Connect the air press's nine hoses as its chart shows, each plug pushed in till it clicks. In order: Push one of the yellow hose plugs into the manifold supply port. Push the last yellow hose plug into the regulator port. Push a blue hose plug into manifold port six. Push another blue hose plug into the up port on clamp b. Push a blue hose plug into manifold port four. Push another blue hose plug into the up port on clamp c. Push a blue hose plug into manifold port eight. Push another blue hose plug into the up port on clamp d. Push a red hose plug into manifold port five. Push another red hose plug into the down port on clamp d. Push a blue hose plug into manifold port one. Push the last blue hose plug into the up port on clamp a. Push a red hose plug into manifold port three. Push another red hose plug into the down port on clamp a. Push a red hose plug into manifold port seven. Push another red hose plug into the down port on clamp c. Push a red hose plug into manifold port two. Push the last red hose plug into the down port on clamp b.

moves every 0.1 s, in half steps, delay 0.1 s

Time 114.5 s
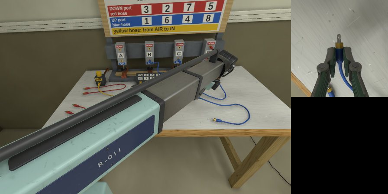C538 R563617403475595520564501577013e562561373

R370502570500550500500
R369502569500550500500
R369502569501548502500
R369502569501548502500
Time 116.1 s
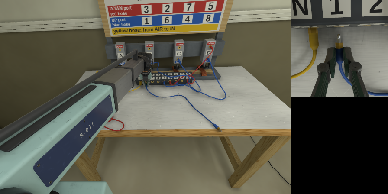C538 R496630453501595533600500497013e488572410

hold
R500500500
hold
hold
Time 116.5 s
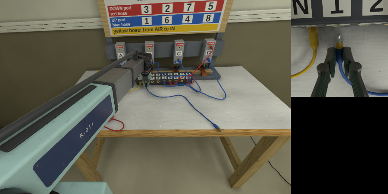C538 R496630452501595533600500497013e488572410

R500500509
R500500518
R501500524
R501500524
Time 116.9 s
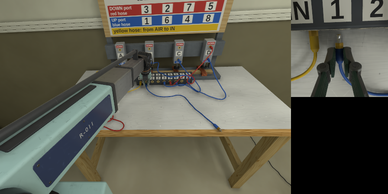C538 R496630455501595532600500497013e488572413

R501498524
R501498524
R500500527
R501500529
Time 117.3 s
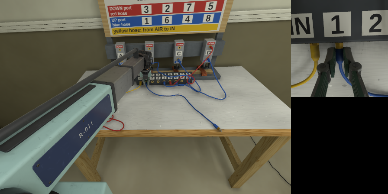C538 R496629458501595531600500497013e488572417

hold
hold
R502500508
R500500500
